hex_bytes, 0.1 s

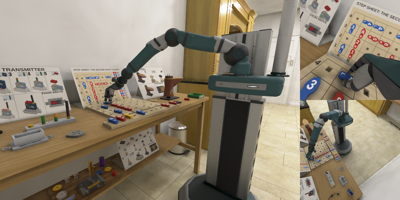R -290 231 1013, -22 95 -24, -75 -1 66, 9, tips 15 30 124, 16 63 126, 7 44 64. Base. Camera 250, 0 21 98, 100 -1 0

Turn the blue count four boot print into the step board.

8267F17A7800800800E01800800800800800800800800800800800800
